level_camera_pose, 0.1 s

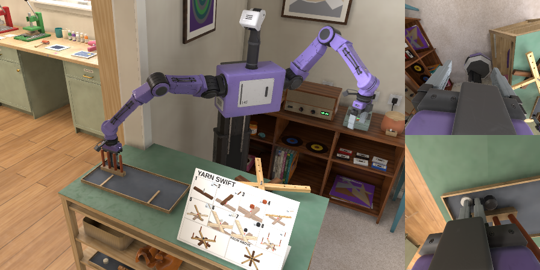R -431 1047 1505, 0 100 0, 90 0 -43, 12. L 780 773 1504, 0 100 0, -78 0 -63, 94. Base. Camera 1075, 2 50 87, 100 -3 0
R392762626500600500590500457012 L695693626500600500422500437094 B500500500

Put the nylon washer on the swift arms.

R392759627500600499590500457012
